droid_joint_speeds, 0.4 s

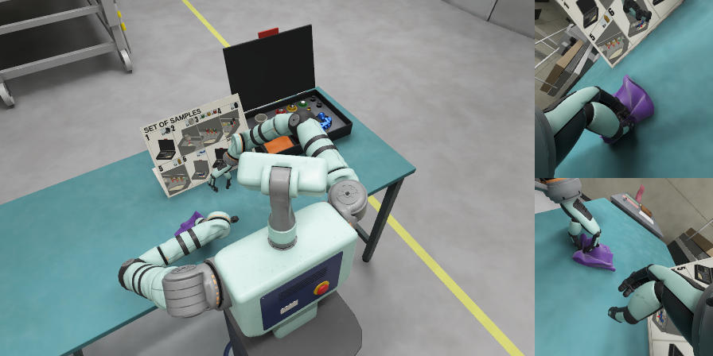R joints 101 35 -125 72 -13 40 96, 525 -52 77, -17 5 -98, 26 97 0, 30, tips 12 18 104, 17 61 105, 4 60 105. L joints 49 32 -71 116 59 -130 148, 409 82 12, 5 2 -100, -94 -33 -6, 1, tips 13 -34 102, 18 -47 104, 4 -48 103. Torso joints 287. Base. Camera -364 270 1180, 57 -34 -75, -51 -86 0

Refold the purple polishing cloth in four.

[0.00, 0.00, 0.00, 0.01, 0.00, -0.01, 0.00, 0.63, 0.000, 0.000, 0.000, 0.000, 0.000, 0.000, 0.000, 0.000, 0.000, 0.00, 0.01, 0.03, 0.04, 0.05, -0.06, 0.02, 1.00, 0.001, -0.004, -0.001, -0.001, 0.003, -0.001, 0.000, 0.003, 0.000, 0.000, 0.000, 0.000, 0.000]
